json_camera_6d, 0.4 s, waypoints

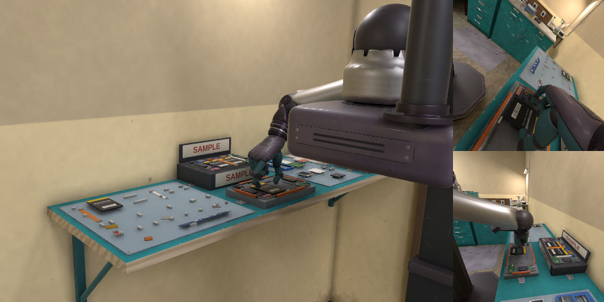R 112 94 1116, -2 98 21, -72 13 -68, 36, tips 16 11 113, 15 82 113, 6 44 66, -10 40 58, -22 41 52. Base. Camera 355, 3 -98 -21
{"arm": {"position": [0.112, 0.094, 1.116], "rotation": [0.692, 0.164, -0.703, -0.722, 0.135, -0.679], "gripper": 0.036, "thumb": [0.016, 0.011, 0.113], "index": [0.015, 0.082, 0.113], "middle": [0.006, 0.044, 0.066], "ring": [-0.010, 0.040, 0.058], "little": [-0.022, 0.041, 0.052]}, "base": [0.000, 0.000, 0.000]}

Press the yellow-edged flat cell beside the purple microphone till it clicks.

{"arm": {"position": [0.112, 0.080, 1.113], "rotation": [0.688, 0.165, -0.706, -0.725, 0.134, -0.675], "gripper": 0.036, "thumb": [0.015, 0.012, 0.113], "index": [0.015, 0.082, 0.113], "middle": [0.006, 0.044, 0.074], "ring": [-0.010, 0.040, 0.063], "little": [-0.021, 0.040, 0.057]}, "base": [0.000, 0.000, 0.000]}
